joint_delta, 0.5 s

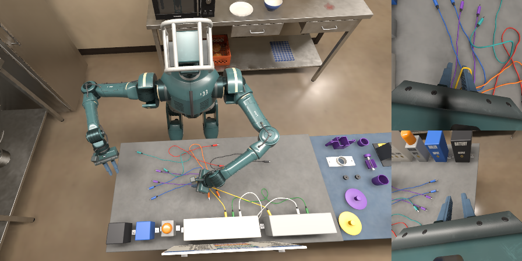R joints 119 105 -115 124 -96 56 3, 413 -410 176, 61 19 -77, 29 -96 0, 23. L joints 86 25 -101 86 -67 55 -54, 474 -8 76, -12 -51 -85, -97 25 -2, 21. Torso joints 369. Base. Camera 703 10 1159, -45 0 -89, 6 100 -2

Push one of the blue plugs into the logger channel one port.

R500503500499503499495500 L497493502504504492507501
